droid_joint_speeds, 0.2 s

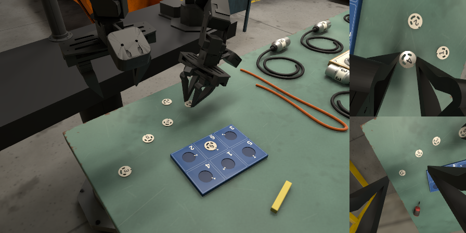R joints 42 30 63 3 88 54, 421 -127 174, -4 3 -100, 21 98 2, 66. L joints 42 38 78 20 55 112, 426 67 40, -4 -33 -94, -99 16 -1, 27. Camera 786 -318 444, -56 51 -66, 68 73 -2

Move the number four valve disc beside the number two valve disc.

[0.00, 0.00, 0.00, 0.00, 0.00, 0.00, 0.00, 0.47, 0.32, -0.54, 0.08, 0.38, -0.37, 0.64]
